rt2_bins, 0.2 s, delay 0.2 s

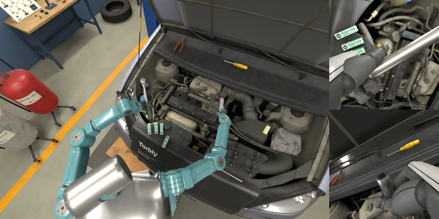R 573 -640 1009, 81 50 -32, 54 -84 7, 0, tips 9 52 120, 18 44 122, 6 46 61. L 520 -237 1196, 31 -94 -17, -3 -19 98, 0, tips 65 -96 79, 22 -36 64, 5 -37 54. Base. Camera 14 -240 2006, 48 -4 -88, -20 -98 -7

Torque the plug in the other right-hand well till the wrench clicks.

0 114 129 123 128 120 123 255 128 128 128 128 128 128 128 128 128 128 128 128 128 128 128 255 128 128 128 128 128 128 128 128 128 128 128 128
